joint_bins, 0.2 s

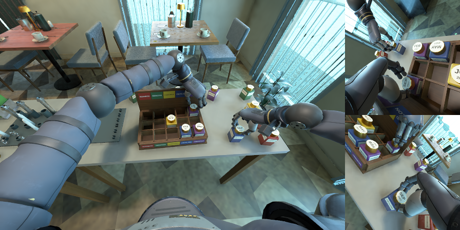R joints 56 94 -72 133 -116 43 -153, 405 -322 85, 0 0 -100, 92 38 0, 30, tips 15 25 124, 24 69 125, 6 70 125, -10 40 63, -21 40 56. L joints 82 -5 -83 48 115 -76 -85, 543 -145 106, 11 -9 -99, 64 76 0, 33, tips 15 -21 125, 24 -69 125, 6 -69 125, -10 -42 56, -22 -42 50. Torso joints 666. Base. Head -5 51. Camera 127 -7 552, 63 -5 -78, -9 -100 0

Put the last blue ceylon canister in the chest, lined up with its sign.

132 127 134 130 136 136 126 40 128 128 128 128 128 128 128 128 128 128 128 127 128 128 127 138 138 129 146 132 131 148 98 128 128 128 128 126 128 128 126 128 128 128 129 128 128 128 128 128 128 128 128 128
